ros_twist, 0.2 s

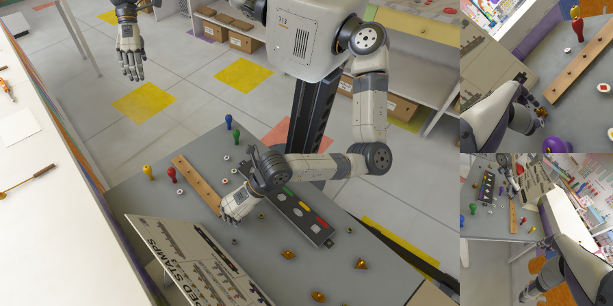R 540 -319 1113, 0 0 -100, 65 76 0, 96, tips 15 -12 123, 21 106 124, 4 106 125, -13 107 122, -28 104 102. L 636 213 884, 3 -2 -100, -93 36 -3, 12, tips 15 -28 124, 15 -66 126, 6 -44 74, -10 -40 66, -21 -39 60. Base. Camera 885 500 1638, -42 -48 -77, -71 70 -5

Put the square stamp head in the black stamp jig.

right_twist: {linear: {x: 0.000, y: 0.000, z: 0.000}, angular: {x: 0.00, y: 0.00, z: 0.00}}
right_gripper: {position: 0.096}
right_thumb: {thumb_x: 0.000, thumb_y: 0.000, thumb_z: 0.000}
right_index: {index_x: 0.000, index_y: 0.000, index_z: 0.000}
right_middle: {middle_x: 0.000, middle_y: 0.000, middle_z: 0.000}
right_ring: {ring_x: 0.000, ring_y: 0.000, ring_z: 0.000}
right_little: {little_x: 0.000, little_y: 0.000, little_z: 0.000}
left_twist: {linear: {x: 0.000, y: 0.000, z: 0.000}, angular: {x: 0.00, y: 0.00, z: 0.00}}
left_gripper: {position: 0.004}
left_thumb: {thumb_x: 0.000, thumb_y: -0.029, thumb_z: -0.002}
left_index: {index_x: 0.008, index_y: 0.032, index_z: 0.000}
left_middle: {middle_x: 0.000, middle_y: 0.000, middle_z: 0.000}
left_ring: {ring_x: 0.000, ring_y: 0.000, ring_z: 0.000}
left_little: {little_x: 0.000, little_y: 0.000, little_z: 0.000}
cmd_vel: {linear: {x: 0.000, y: 0.000}, angular: {z: 0.00}}
